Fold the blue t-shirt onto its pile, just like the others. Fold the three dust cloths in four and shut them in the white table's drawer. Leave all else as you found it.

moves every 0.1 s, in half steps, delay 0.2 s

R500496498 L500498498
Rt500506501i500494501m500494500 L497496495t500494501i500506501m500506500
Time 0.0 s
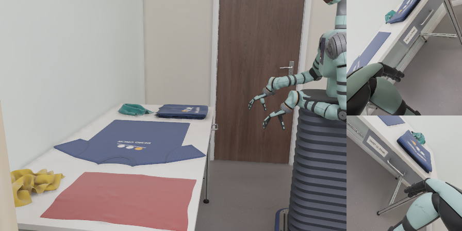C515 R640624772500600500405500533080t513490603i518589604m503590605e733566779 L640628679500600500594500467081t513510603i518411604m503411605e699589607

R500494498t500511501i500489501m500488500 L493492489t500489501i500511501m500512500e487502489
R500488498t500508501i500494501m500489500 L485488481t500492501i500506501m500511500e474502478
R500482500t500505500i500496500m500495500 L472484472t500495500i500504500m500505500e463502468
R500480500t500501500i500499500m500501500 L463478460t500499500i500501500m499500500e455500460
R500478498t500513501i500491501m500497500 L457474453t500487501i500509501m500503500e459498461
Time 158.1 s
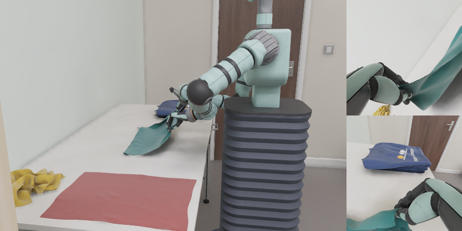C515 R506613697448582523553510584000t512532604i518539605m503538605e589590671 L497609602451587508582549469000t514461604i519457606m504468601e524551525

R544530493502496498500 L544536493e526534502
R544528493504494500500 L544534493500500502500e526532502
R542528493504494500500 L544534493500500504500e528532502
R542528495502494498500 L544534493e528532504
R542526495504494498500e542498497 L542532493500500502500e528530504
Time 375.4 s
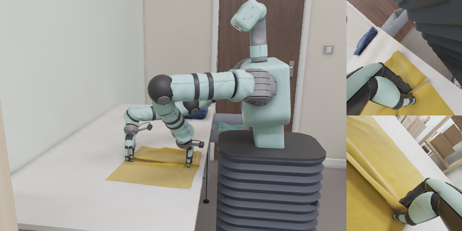C515 R453636584500600500481500402000t513528605i518541605m504540606e523585631 L517636571500600500480500402000t513471605i518459605m504459605e492542499

Rm502487492
Rt507540474
Ri496474483
hold
Ri496473483
L502502500
R504494502t507540474 L502496500
R504484502i495473482m502487492 L502486500
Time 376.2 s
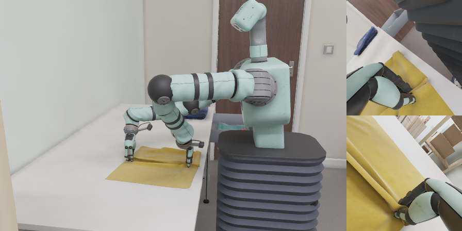C515 R453636584500600500481500402000t512532604i518540605m503539604e523585631 L517636571500600500480500402000t513470605i518459605m504459606e492542499

R502466500 L502466500
R502450500500500500500t507540474 L502452500
R504444500t507541474 L502446500
R504442500 L502442500
R502442500 L502442500
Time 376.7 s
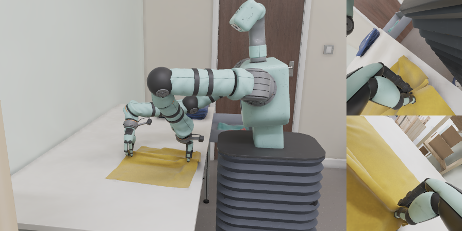C515 R453629584500600500481500402000t512532604i518539605m503538605e522585633 L516628571500600500480500402000t513470605i518459605m504459606e492536498

R500442500 L502444498
R502442498m502486491 L502444498
R502442496 L502444498
R502442496 L500444496
R500442494 L500444494
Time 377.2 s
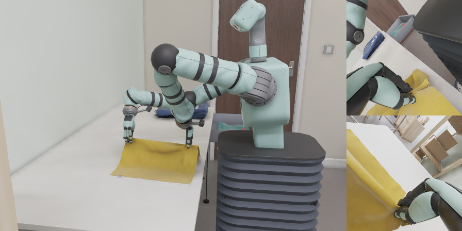C515 R453613583500600500481500402000t512533605i518539605m503538605e520580636 L516613570500600500480500402000t513470605i518459605m504459606e495519498

R499442492 L500442494
R499442492 L499444492
R499444492 L499444492
R499444490 L499444490
R497444486 L497446486
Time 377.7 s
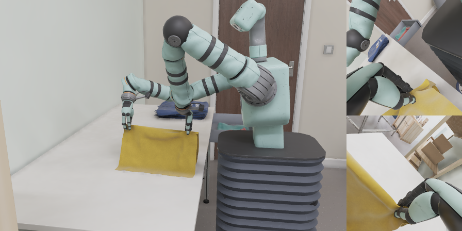C515 R452598581500600500481500402000t512533605i518539605m503538605e517573637 L515597568500600500480500402000t513470605i518459605m504459606e505499500

R497446484 L495448484
R497446480 L495448480
R494448476 L494450476e545468479
R494452472 L494454474e526492444
R494458470 L494460470e519502438
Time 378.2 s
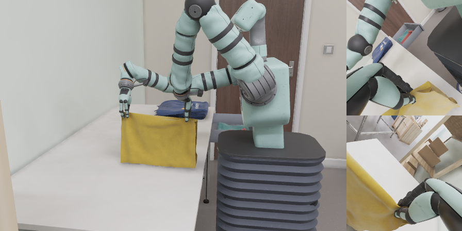C515 R450583577501600500481500402000t512533605i518539605m503538605e513563633 L514583564500600500480500402000t513470605i518459605m504459606e521480503

R494468476 L494470476e515502455
R499480486 L497482488e506504475
R502490498 L500490498e501502490
R502494504 Le500500498
hold
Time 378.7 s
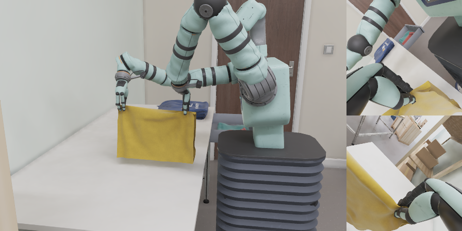C515 R448575570501600500481500402000t512533605i518539605m503538605e511554627 L512575558501600500480500402000t513470605i518459605m504459606e527480490

hold
hold
hold
hold
hold
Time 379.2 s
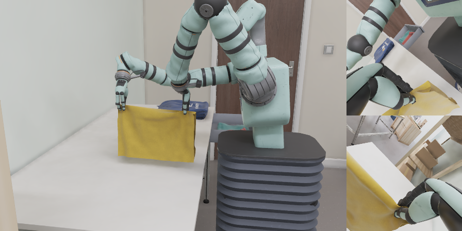C515 R448575571500600500481500402000t512533605i518539605m503538605e511554626 L512575558501600500480500402000t513470605i518459605m504459606e527480489

hold
hold
hold
hold
hold
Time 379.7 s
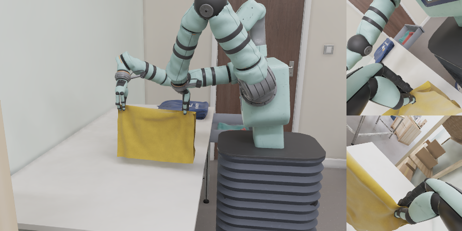C515 R448575571500600500481500402000t512533605i518539605m503538605e511554626 L512575558501600500480500402000t513470605i518459605m504459606e527480489

hold
hold
hold
hold
hold
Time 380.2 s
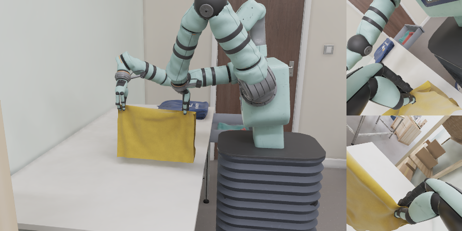C515 R448575571500600500481500402000t512533605i518539605m503538605e511554626 L512575558501600500480500402000t513470605i518459605m504459606e527480489

hold
hold
hold
hold
hold
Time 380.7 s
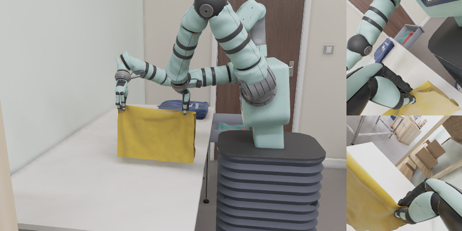C515 R448575571500600500481500402000t512533605i518539605m503538605e511554626 L512575558501600500480500402000t513470605i518459605m504459606e527480489

hold
Le491512487
Le484524471
Le482530467
Le480532467
Le479534465
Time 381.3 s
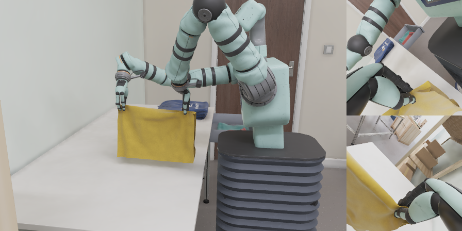C515 R448575571500600500481500402000t512533605i518539605m503538605e511554627 L512575558501600500480500402000t513470605i518459605m504459606e526482486

L504496502e479538465
Le479544465
Le479548465
Le477554466
Le478558468
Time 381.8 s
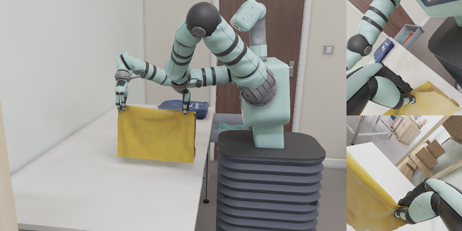C515 R448575571500600500481500402000t512533604i518539605m503538605e511554626 L512575558501600500480500402000t513470605i518459605m504459606e521491477

Le478560470
Le478564474
R504500500 L502500500e482554479
R502508498 L500508498e489532489
R500516494 L500518496500498500500e494516496
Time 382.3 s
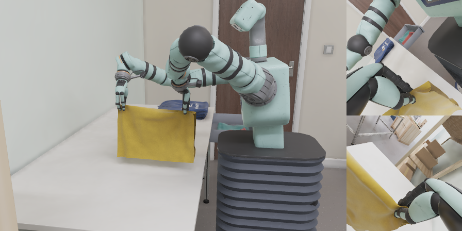C515 R448575570500600500481500402000t512533604i518539605m503538605e511554627 L512575558500600500480500402000t513470605i518459605m504459606e516507468

R497528488500498500500 L497530492
R495536492 L498536496500498500500
R498538504496498502500 L498538506498498500500
R503536518494498502500 L503536520494500502500
R509530533494500500500 L509530533494500502500
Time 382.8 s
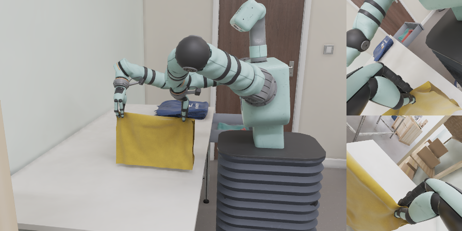C515 R447583568501600500482500402000t512533604i518539605m503538605e511556623 L511583556501600500482500402000t513470605i518459605m504459606e514513466

R511522541494500500500 L511524541494500502500
R511518545494500500500 L511518545494500502500
R511514545494500500500 L509514545494500500500
R511514545496500500500 L511514543494500500500e466530549
R509516543496500500500 L513516543494500502500
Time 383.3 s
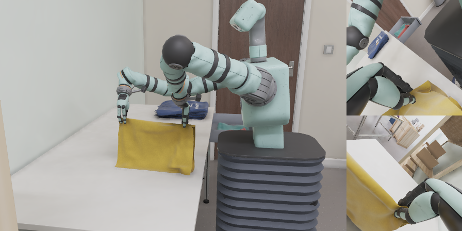C515 R448591578500600494482494402000t512533605i518539605m503538605e514566632 L512591566500600494482494402000t513470605i518459605m504459606e505513479

R509520541494500500500 L509520541496500502500e459636515
R509524541494500500500 L507522540496498502500e465648515
R507524538494500500500 L505524536496498502500e480598532
R509522537494500502500 L509526537496500502500e487566541
R513528537 L511528537496500502500e489556543
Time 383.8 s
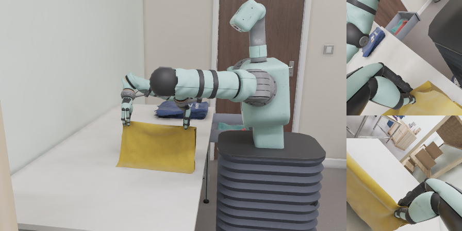C515 R450597589499599489482489402000t512533605i518539605m503538605e518574641 L513597577499599488482488402000t513470605i518459605m504459606e495535489

R511530535496500500500 L511530535496500502500e493550541
R507530534 L508532531496500500500e497544540
R506530532496498500500 L506532530496500500500e499538538
R508534531496500500500 L506532530e501536540
R508532531496500500500 L508532531498500502500e501532538
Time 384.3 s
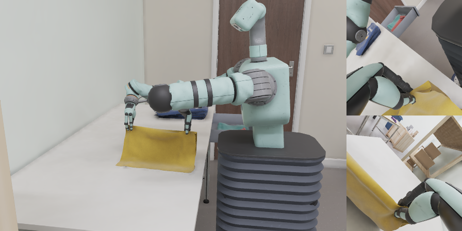C515 R452606599498599485482485403000t512533605i518539605m503538605e522580647 L515606587498599484482484403000t513470605i518459605m504459606e492550501

R508530529496500500500 L508532531496500502500e503528540
R508532529496500500500 L508532529496500502500e507534538
R508530531 L508532529e510542533
R508532531498500500500 L508532529498500502500e512544533
R506532530496500502500 L506532530496500502500e515546535
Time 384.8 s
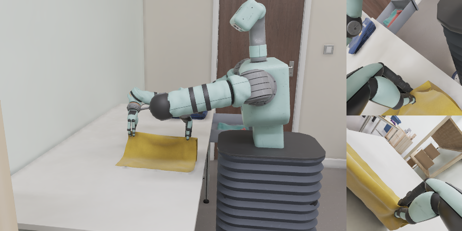C515 R453616608498598480483480403000t512533605i518539605m503538605e526585650 L517615596497598480482480404000t513470605i518459605m504459606e492559512

R506532530496500502500 L506532532496500500500e517540535
R508530531496500500500 L508530531498500500500e515528535
R508530531 L508530529498500502500e513520535
R508530531498500500500 L508530529498500502500
R508528531 L508530531498500502500
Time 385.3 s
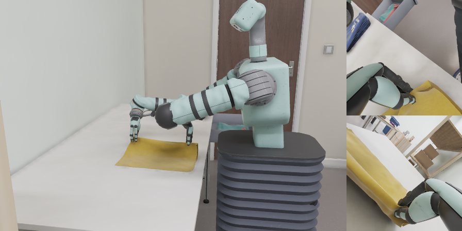C515 R454625617497597477483477404000t512533605i518539605m503538605e529588652 L518625605497597477482477404000t513470605i518459605m504459606e496570521

R508528531498500502500 L507528534498500502500
R508522527 L506522530
R505514520 L507516520500500500500
R505506512500500500500 L505508510
L502502502
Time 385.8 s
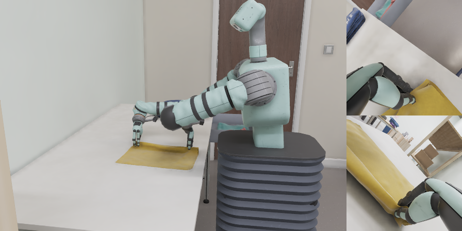C515 R456634625496597475483475405000t512533605i518539605m503538605e531589654 L519633614496597474483474405000t513470605i518459605m504459606e500574532

R502500498
hold
hold
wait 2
L500498496
hold
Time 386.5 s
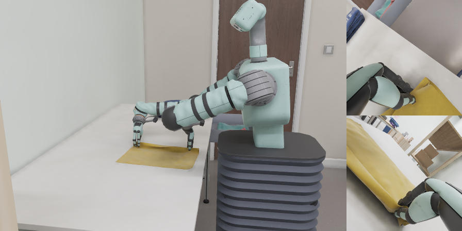C515 R456634626496597475483474405000t512533605i518539605m503538605e530588654 L520634615496597475483474405000t513470605i518459605m504459606e501575533

L500498498
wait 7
R504496500t505536479i496478486m501491494 L502494500t505462478i496524485m501511493
R504492502t502513494i499498498m500509500 L502492500t502485493i499504497m499493499
R502490502t500483501i500525502m500528502 L502490502t500515500i500478502m500475501
R502490502t500471500i501531501m500535501 L502490502t500527500i500469501m500472501
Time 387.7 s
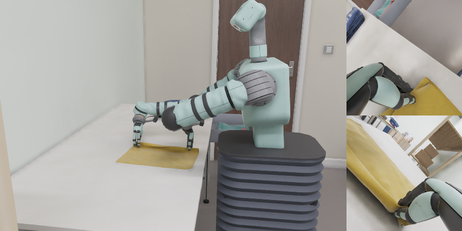C515 R456634627496597475483475405000t512533605i518540605m503538605e530588654 L519634615496597475483474405000t513470605i518459605m503459606e501575533

R504488502t501466500i499530499m500528499 L502490502t500531500i499469499m501478499
R504488502t500481499i499517498m500513498 L502490502t500518499i499483498m501486498
R502488502t500493499i499507499m500504499 L502490502t500506499m501493499
R502490502502500500500 L502490502502500500500i500499500m500496500
R504490500t500501500 L502490502
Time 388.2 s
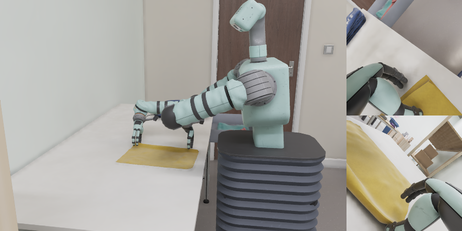C515 R456632628496597475483475405057t513504605i518573605m503574605e531588655 L519632616496597474483474405056t513496605i518426605m503429605e501574534

R504490500 L502490502
R504490502 L502490502
R504488502 L502490502
R502488502 L502490502
R502490502502502500500 L502490500502500500500
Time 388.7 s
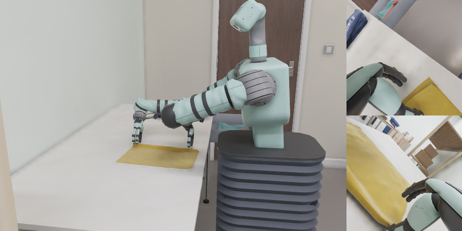C515 R456631629496597476483475405059t513504604i518575605m503575605e531588656 L520630617497597475483475405059t513497604i518425605m503425605e501573535

R504486502502504498500 L500486496504498500500
R504478502504506498500 L497480492504496502500
R506462506506510498500 L495464486506494502500
R513452509508516495500 L490450479508492499500
R519456513508522493500 L486450469510492499500
